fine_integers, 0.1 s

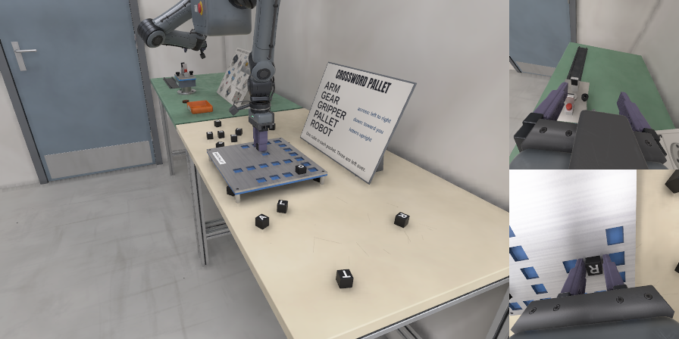R -1 -423 896, 0 0 -100, -1 100 0, 33. L 0 637 1109, 0 91 -42, 100 0 -1, 94. Base. Camera -383 -1396 1324, 31 84 -45, 94 -35 -2
-149,-42264,89551,198,-31407,51,3325,-23,63660,110855,-15261,-15188,-9654,9400,0,0,0

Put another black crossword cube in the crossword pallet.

-137,-42269,89579,196,-31421,50,3874,-17,63661,110886,-15263,-15183,-9648,9400,1,2,2
